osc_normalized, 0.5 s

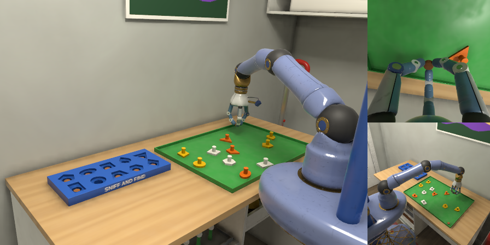R 615 -298 71, 0 0 -100, 28 96 0, 18, tips 0 -17 146, 14 8 145, -14 8 146. Base. Camera -253 891 553, 68 -66 -32, -68 -73 5

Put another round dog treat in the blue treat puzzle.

[0.000, 0.000, 0.000, 0.000, 0.000, 0.000, 0.96, 0.000, 0.000, 0.000, 0.000, 0.000, 0.000, 0.000, 0.000, 0.000, 0.004, 0.661, 0.000]
